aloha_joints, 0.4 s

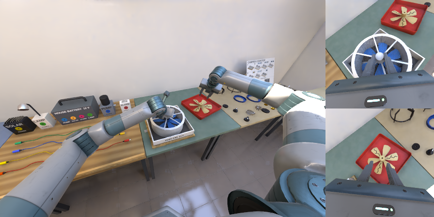R joints 75 66 -74 95 -120 75 77, 698 -554 142, 46 -22 -86, -69 -70 -19, 50. L joints 65 0 -74 95 -144 79 46, 629 -226 103, 49 -41 -77, -64 -76 -1, 30. Torso joints 696. Camera 132 -28 611, 72 -24 -65, -32 -95 0
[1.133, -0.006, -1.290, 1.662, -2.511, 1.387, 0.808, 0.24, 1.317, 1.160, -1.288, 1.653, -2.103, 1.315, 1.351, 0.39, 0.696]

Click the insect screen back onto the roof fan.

[1.151, -0.016, -1.280, 1.655, -2.470, 1.420, 0.803, 0.16, 1.320, 1.164, -1.287, 1.662, -2.103, 1.320, 1.355, 0.39, 0.696]
